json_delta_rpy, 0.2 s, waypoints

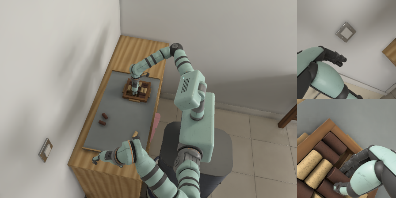R 434 -370 38, -3 -44 -90, 9 90 -44, 18, tips 12 22 105, 18 52 106, 3 54 105. L 404 354 455, 0 0 -100, -100 0 0, 81, tips 13 10 103, 18 -89 104, 3 -90 105. Base. Camera 242 696 1367, 6 -60 -80, -98 -18 7

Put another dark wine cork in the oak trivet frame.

{"right": {"position": {"x": -0.1, "y": 0.1, "z": -1.4}, "rotation": {"roll": 0.1, "pitch": 0.0, "yaw": 0.0}, "grip": 0.04, "thumb": {"thumb_x": 0.0, "thumb_y": 2.5, "thumb_z": -0.5}, "index": {"index_x": 0.0, "index_y": -2.5, "index_z": -0.5}, "middle": {"middle_x": 0.0, "middle_y": -1.0, "middle_z": -0.5}}, "left": {"position": {"x": 0.1, "y": -0.2, "z": 0.1}}}
